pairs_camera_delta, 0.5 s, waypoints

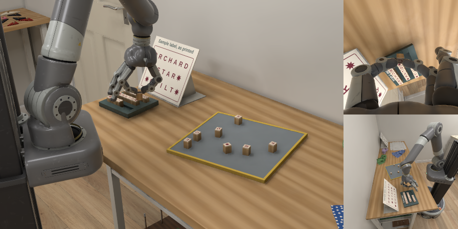R -117 -79 1698, -8 92 39, -95 5 -31, 12, tips 0 -20 158, 30 96 176, 0 15 160, -30 94 176. Base. Camera 748, -5 -90 -44

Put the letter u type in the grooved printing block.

position x=-52 y=+3 z=+27 rotation rx=-1.4 ry=-24.3 rz=-10.5 grip=-12 thumb thumb_x=+0 thumb_y=+5 thumb_z=-2 index index_x=+0 index_y=+0 index_z=+0 middle middle_x=+0 middle_y=-8 middle_z=-4 ring ring_x=+0 ring_y=+0 ring_z=+0 | base forward=+0 left=+0 turn_left=+0.0
